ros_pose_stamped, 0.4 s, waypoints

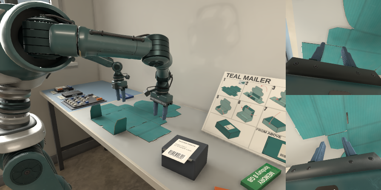R 546 -175 48, -1 9 -100, 2 100 9, 50. L 551 170 51, 0 -9 -100, -1 -100 9, 50. Base. Camera -92 -775 422, 63 72 -29, 75 -66 -2
right_pose: {position: {x: 0.5458, y: -0.1746, z: 0.0475}, orientation: {x: -0.008, y: -0.999, z: -0.043, w: 0.005}}
right_gripper: {position: 0.0500}
left_pose: {position: {x: 0.5508, y: 0.1702, z: 0.0509}, orientation: {x: 0.999, y: -0.005, z: 0.002, w: 0.046}}
left_gripper: {position: 0.0498}
base: {forward: 0.0000, left: 0.0000, turn_left: 0.000}

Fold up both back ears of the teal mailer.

right_pose: {position: {x: 0.5567, y: -0.1785, z: 0.0097}, orientation: {x: -0.008, y: -0.999, z: -0.033, w: 0.000}}
right_gripper: {position: 0.0494}
left_pose: {position: {x: 0.5614, y: 0.1735, z: 0.0130}, orientation: {x: 0.999, y: -0.005, z: 0.003, w: 0.038}}
base: {forward: -0.0001, left: 0.0000, turn_left: 0.000}
